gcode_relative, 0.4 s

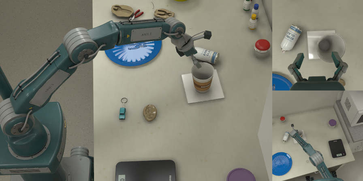R 689 276 137, 45 -3 -89, 13 -99 10, 70. Camera 592 -869 1527, -8 59 -81, 100 1 -10

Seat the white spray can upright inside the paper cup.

G91 G1 X-16.3 Y14.0 Z25.0 A-13.4 B2.5 C16.9 S69.7
